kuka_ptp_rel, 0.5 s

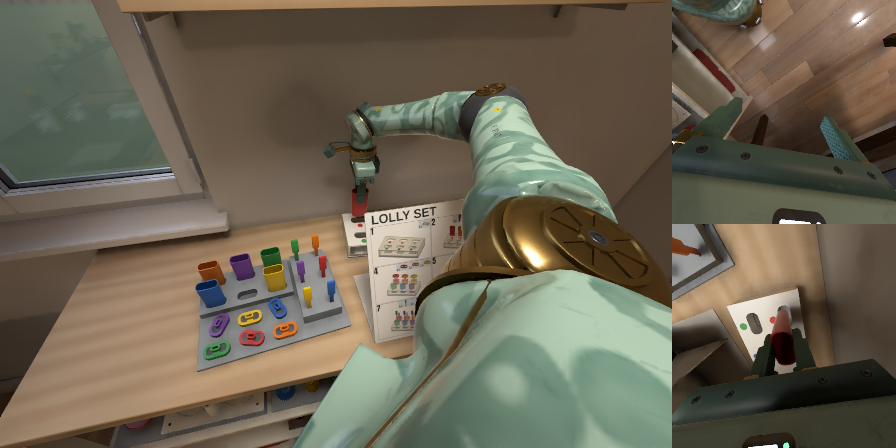R joints 106 77 -123 70 -104 83 -76, 411 -613 953, -1 0 -100, 67 -74 0, 24. L joints 10 71 -38 105 83 -78 51, 323 430 799, 0 0 -100, 0 100 0, 110. Torso joints 373. Base. Head -54 43. Camera 102 -68 1416, 43 -60 -68, -81 -58 0

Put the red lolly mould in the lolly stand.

R: PTP_REL {A1 -1.04, A2 -0.23, A3 0.02, A4 -0.48, A5 0.82, A6 -1.15, A7 0.09}
R: GRIP(0.1)
